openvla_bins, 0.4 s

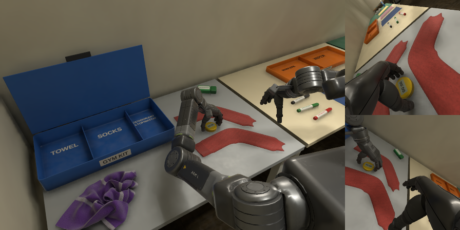R 386 -17 925, 3 77 63, -23 -61 76, 96, tips 15 -12 123, 21 106 124, 4 106 125, -13 107 122, -28 104 102. L 182 51 1115, 3 77 63, -88 32 -35, 73, tips 15 -3 125, 21 -91 126, 4 -91 125, -12 -92 122, -28 -94 108. Base. Camera 777, -3 -77 -64

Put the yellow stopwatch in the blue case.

128 128 128 128 128 128 255 128 128 128 128 128 128 128 128 128 128 128 128 128 128 128 128 129 129 128 128 128 177 128 124 128 128 132 128 128 133 128 128 132 128 129 132 129 128 128 128
